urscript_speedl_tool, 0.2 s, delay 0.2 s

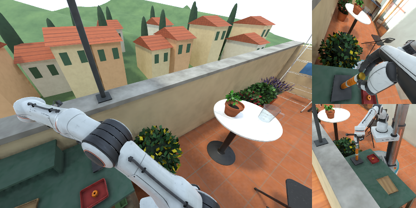R -366 566 380, 1 100 -1, 100 0 7, 22, tips 21 44 177, 34 88 178, 9 87 178, -15 61 80, -31 60 73. Base. Camera 1565, 0 62 78, 100 0 0

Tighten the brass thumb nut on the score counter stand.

speedl(in_tool([-0.004, 0.004, -0.001, -0.02, 0.00, -1.35]), a=5)
rq_move(190)
set_thumb([0.000, -0.037, 0.000])
set_index([0.000, 0.022, 0.001])
set_middle([0.000, 0.022, 0.000])
set_ring([0.002, -0.002, 0.022])
set_little([-0.003, 0.001, 0.020])
set_base([0.000, 0.000, 0.00])
